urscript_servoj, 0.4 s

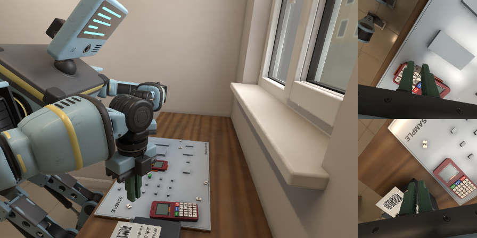R joints 134 59 -90 114 -82 96 -94, 477 -289 115, 0 0 -100, 52 86 0, 6. L joints 117 21 -81 117 87 -99 25, 405 37 56, 0 0 -100, 94 34 0, 14. Torso joints 282. Base. Camera 613 -682 460, -8 94 -34, 99 10 4
servoj([2.3466, 1.0307, -1.5732, 1.9854, -1.4327, 1.6676, -1.6368]) # right
rq_move(242) # right
servoj([2.0484, 0.3608, -1.4172, 2.0393, 1.5135, -1.7224, 0.4427]) # left
rq_move(222) # left
set_torso([0.282])
set_base([0.000, 0.000, 0.0000])

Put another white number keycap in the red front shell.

servoj([2.3455, 1.0307, -1.5739, 1.9856, -1.4335, 1.6666, -1.6370]) # right
rq_move(237) # right
servoj([2.0677, 0.3240, -1.4344, 2.0255, 1.5228, -1.7108, -0.3924]) # left
rq_move(232) # left
set_base([0.000, 0.000, -0.0001])
